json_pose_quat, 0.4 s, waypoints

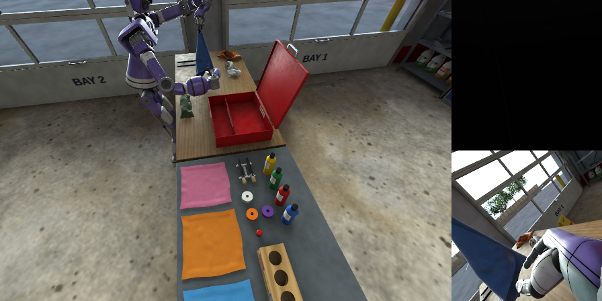R 419 -184 1065, -49 83 -25, 86 51 0, 12, tips 15 27 124, 15 65 126, 6 43 74, -10 40 66. L 403 -21 1292, 0 -1 -100, 77 64 0, 0, tips 14 -43 122, 21 -51 124, 6 -45 63, -10 -43 56. Base. Camera 312 -1496 1734, 10 64 -76, 98 -18 -2
{"right": {"position": [0.419, -0.184, 1.065], "rotation": [0.532, -0.392, -0.687, -0.303], "gripper": 0.012, "thumb": [0.015, 0.027, 0.124], "index": [0.015, 0.065, 0.126], "middle": [0.006, 0.043, 0.074], "ring": [-0.010, 0.040, 0.066]}, "left": {"position": [0.403, -0.021, 1.292], "rotation": [0.001, 0.424, 0.906, -0.003], "gripper": 0.000, "thumb": [0.014, -0.043, 0.122], "index": [0.021, -0.051, 0.124], "middle": [0.006, -0.045, 0.063], "ring": [-0.010, -0.043, 0.056]}, "base": [0.000, 0.000, 0.000]}

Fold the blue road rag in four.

{"right": {"thumb": [0.015, 0.028, 0.124], "ring": [-0.010, 0.040, 0.067]}, "left": {"position": [0.403, -0.021, 1.293], "thumb": [0.017, -0.056, 0.116], "index": [0.020, -0.037, 0.117], "ring": [-0.010, -0.042, 0.056]}}
